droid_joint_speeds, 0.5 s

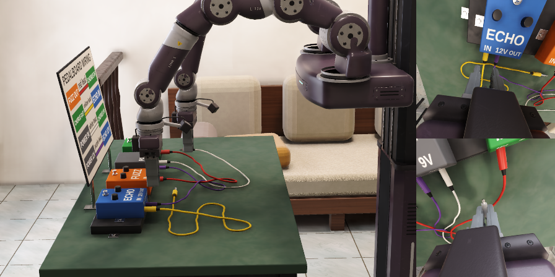R joints 1 67 6 92 2 15 2, 474 -197 71, -1 1 -100, -9 -100 -1, 9. L joints 5 59 19 68 -1 34 -4, 541 230 121, -1 1 -100, 0 -100 -1, 24. Torso joints 847. Base. Camera 353 1849 703, 3 -96 -28, -100 -2 -3

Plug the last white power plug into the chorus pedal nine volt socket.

[0.04, 0.10, -0.05, -0.17, 0.00, 0.13, -0.18, 1.00, 0.00, 0.00, 0.00, 0.00, 0.00, 0.00, 0.00, 0.75, 0.000, 0.000, 0.000, 0.000]
